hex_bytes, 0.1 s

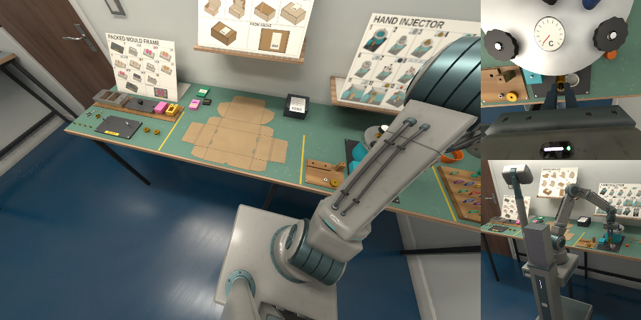R 573 539 295, 0 100 0, 97 0 -26, 14. Base. Camera 635, 0 85 53, 100 0 0

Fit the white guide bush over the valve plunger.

7F97DC7928057FA7E4DFF800800800
